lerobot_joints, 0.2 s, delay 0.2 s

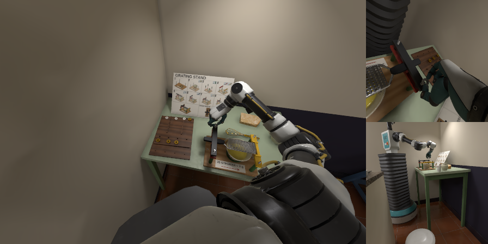R joints 9 61 101 97 -92 -67, 380 -394 1016, 0 -1 -100, 14 99 -1, 7, tips 18 31 107, 18 61 109, 7 44 64, -10 42 57, -21 41 53. Torso joints 448. Base. Head -26 49. Camera 61 -40 1548, 59 -28 -75, -43 -90 0
{"j1.pos": 9.4, "j2.pos": 60.6, "j3.pos": 100.9, "j4.pos": 97.1, "j5.pos": -91.5, "j6.pos": -67.1, "grip.pos": 7, "thumb_x.pos": 18.0, "thumb_y.pos": 30.7, "thumb_z.pos": 107.1, "index_x.pos": 18.2, "index_y.pos": 61.0, "index_z.pos": 109.1, "middle_x.pos": 6.7, "middle_y.pos": 44.3, "middle_z.pos": 64.1, "ring_x.pos": -9.9, "ring_y.pos": 42.2, "ring_z.pos": 57.5, "little_x.pos": -21.5, "little_y.pos": 41.0, "little_z.pos": 52.5, "t1.pos": 447.7, "forward.pos": 0.0, "left.pos": 0.0, "turn_left.pos": 0.0, "pan.pos": -25.7, "tilt.pos": 48.6}

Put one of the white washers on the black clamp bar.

{"j1.pos": 9.1, "j2.pos": 60.6, "j3.pos": 100.8, "j4.pos": 97.0, "j5.pos": -91.3, "j6.pos": -67.5, "grip.pos": 0, "thumb_x.pos": 18.3, "thumb_y.pos": 34.3, "thumb_z.pos": 104.5, "index_x.pos": 19.2, "index_y.pos": 54.6, "index_z.pos": 106.2, "middle_x.pos": 6.7, "middle_y.pos": 44.4, "middle_z.pos": 64.1, "ring_x.pos": -10.0, "ring_y.pos": 42.5, "ring_z.pos": 57.4, "little_x.pos": -21.1, "little_y.pos": 40.9, "little_z.pos": 52.5, "t1.pos": 447.7, "forward.pos": 0.1, "left.pos": 0.0, "turn_left.pos": 0.0, "pan.pos": -25.7, "tilt.pos": 48.6}
